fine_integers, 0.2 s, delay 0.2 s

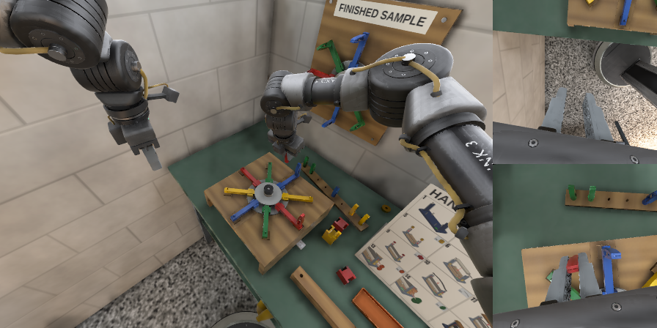R 639 -147 166, 24 -24 -94, -71 -71 0, 11. L 451 214 336, 0 0 -100, -86 -51 0, 24. Base. Head 0 47. Camera 130 1 669, 68 0 -73, 0 -100 0
63909,-14735,16598,27406,-11336,4818,1137,45097,21390,33600,27325,-15474,-8,2361,0,0,0,-9,8217

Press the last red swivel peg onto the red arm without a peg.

63599,-6890,16605,30987,338,5439,37,45057,21319,33638,27331,-15475,1,2361,-10,0,0,-7,8217
